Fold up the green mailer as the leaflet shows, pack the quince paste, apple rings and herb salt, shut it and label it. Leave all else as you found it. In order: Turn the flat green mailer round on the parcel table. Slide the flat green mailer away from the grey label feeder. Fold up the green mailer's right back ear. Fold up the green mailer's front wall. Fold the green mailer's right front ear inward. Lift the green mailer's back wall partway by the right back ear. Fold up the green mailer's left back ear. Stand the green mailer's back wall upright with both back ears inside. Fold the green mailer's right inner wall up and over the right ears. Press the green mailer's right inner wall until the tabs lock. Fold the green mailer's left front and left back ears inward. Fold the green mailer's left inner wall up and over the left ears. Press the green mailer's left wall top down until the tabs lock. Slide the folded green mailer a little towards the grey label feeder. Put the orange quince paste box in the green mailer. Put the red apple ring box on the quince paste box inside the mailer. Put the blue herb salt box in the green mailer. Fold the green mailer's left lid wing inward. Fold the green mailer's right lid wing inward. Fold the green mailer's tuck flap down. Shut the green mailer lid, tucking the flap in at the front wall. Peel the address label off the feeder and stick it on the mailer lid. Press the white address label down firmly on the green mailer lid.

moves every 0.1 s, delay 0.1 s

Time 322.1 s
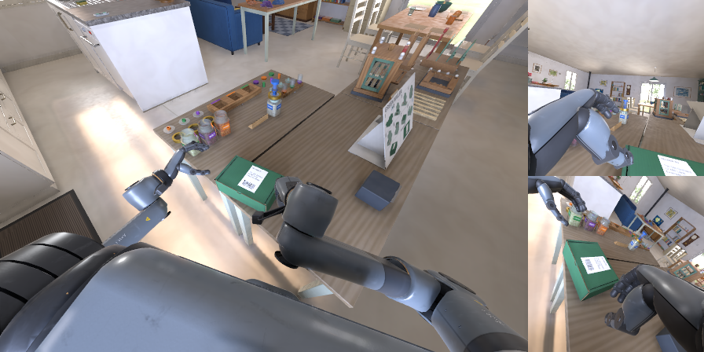C553 R515616306500600501494499600039t517519623i526575625m506575624r485574621e591609249 L448622355578549540510553416073t516498624i528409625m506408625r483409621e395597232 E518554

Rt500486500i501514500m500514500r499515500
hold
hold
R501499499 L501499499
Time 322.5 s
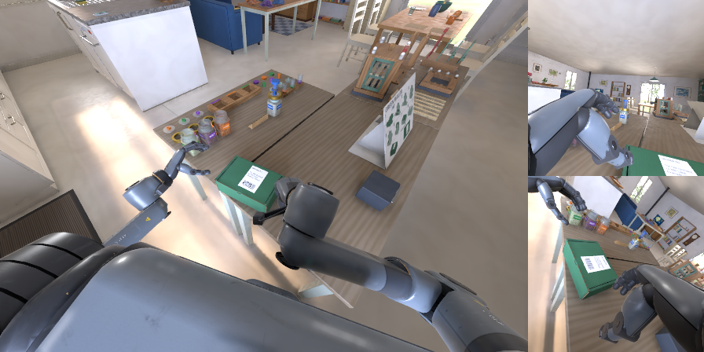C553 R515616306500600500494500600071t517503623i528591625m506591625r484590621e591609249 L448622354578549540510553416073t516498624i528409625m506408625r483409621e395597232 E518554

R501499499 L500499499
hold
hold
hold
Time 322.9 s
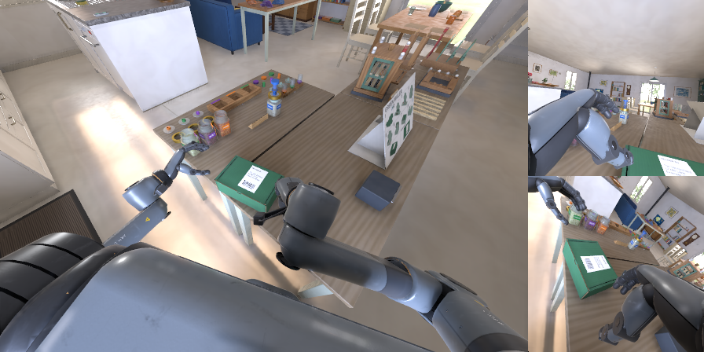C553 R516615306500600500494500600072t517502623i528591625m506591625r483591621e591609249 L448622354578549540510553416073t516498624i528409625m506408625r483409621e395597232 E518554

R487510511500503500500
R472520522500506500500
R465524527500507500500
R465524527500507500500
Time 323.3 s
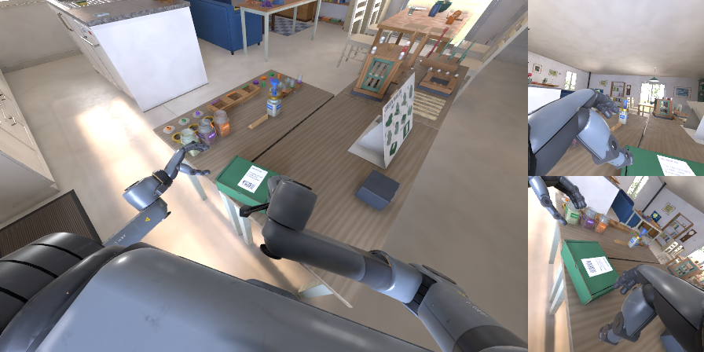C553 R508621312500600500499500600072t517502623i528591625m506591625r483591621e585610253 L448622354578549540510553416073t516498624i528409625m506408625r483409621e395597232 E518554

R467523526501507500500
R468523526501507501500e469498517
R468523526501507501500e469496517
R468522525501506500500
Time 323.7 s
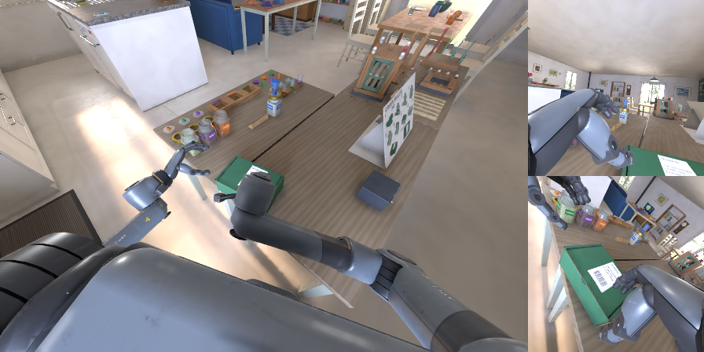C553 R492632325500600500511500599072t517502623i528591625m506591625r483591621e568609263 L448622354578549540510553416073t516498624i528409625m506408625r483409621e395597232 E518554

R472521521
R477518516
R486515510500500501500
R494512505
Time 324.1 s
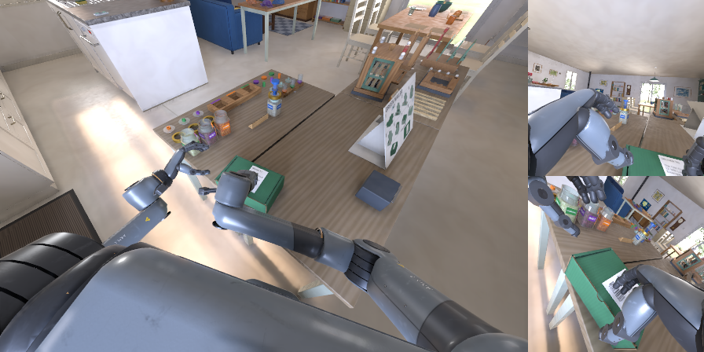C553 R483640332501600500514500599072t517502623i528591625m506591625r483591621e559608266 L448622354578549540510553416073t516498624i528409625m506408625r483409621e395597231 E518554

R499510502
R500509500
R500506500
hold
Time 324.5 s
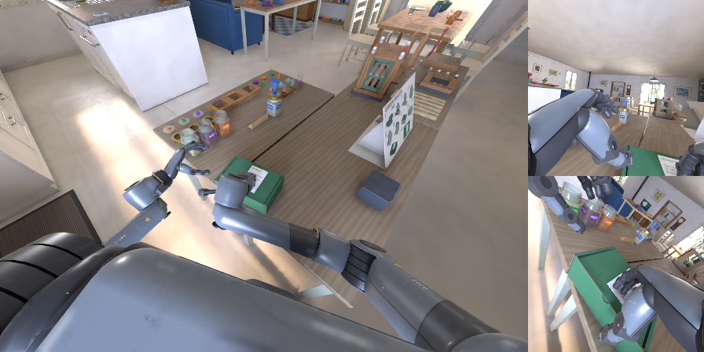C553 R482643333500600500514500599072t517502623i528591625m506592624r483591621e557608266 L448622354578549540510553416073t516498624i528409625m506408625r483409621e395597232 E518554

hold
R501502500
R501497499m500500501
R502492499
R506491497
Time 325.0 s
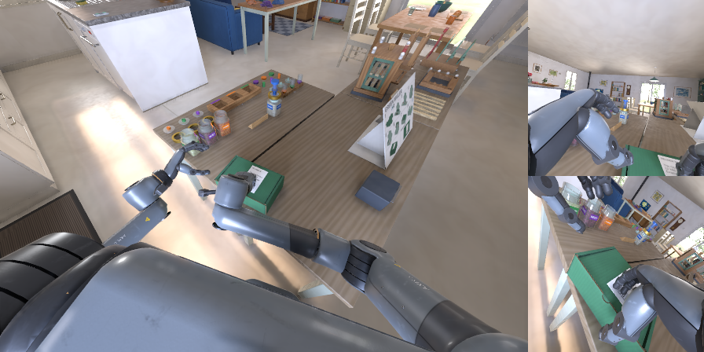C553 R482643333500600500514500599073t517502623i528591625m506592625r483591621e558608266 L448622354578549540510553416073t516498624i528409625m506408625r483409621e395597232 E518554

R510495494
R512498493
R512500493
R508504496e509501498
